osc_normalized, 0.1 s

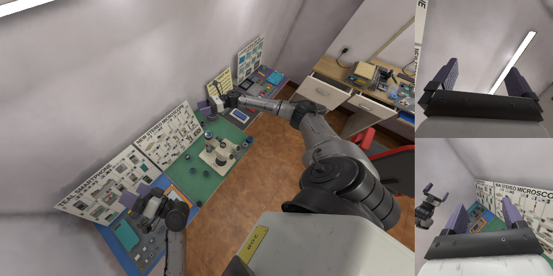R 530 -356 421, 50 87 -7, 79 -48 -39, 68. L 425 89 458, 94 31 16, -25 28 93, 94. Base. Camera 203 -47 971, 31 -34 -89, -74 -68 0

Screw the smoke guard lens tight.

[-0.065, -0.025, -0.148, -0.041, -0.124, 0.155, -0.45, 0.000, 0.000, 0.000, 0.000, 0.000, 0.000, -0.99, 0.000, 0.000, 0.000]
